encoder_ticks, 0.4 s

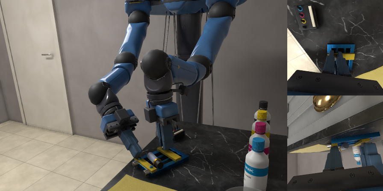R joints -17 54 33 49 -54 -66, 763 135 37, 36 75 -56, -90 43 -1, 0. L joints -4 52 56 -5 -110 -34, 691 190 37, -3 8 -100, 60 80 5, 11. Torso joints 623. Camera 1229 427 348, -84 -47 -28, -47 88 -6
1855,2666,2427,2604,1432,1302,0,2002,2637,2685,1993,798,1656,11,623

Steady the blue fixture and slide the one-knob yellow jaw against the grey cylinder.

1854,2683,2375,2607,1445,1285,0,2007,2648,2661,2024,801,2124,0,622
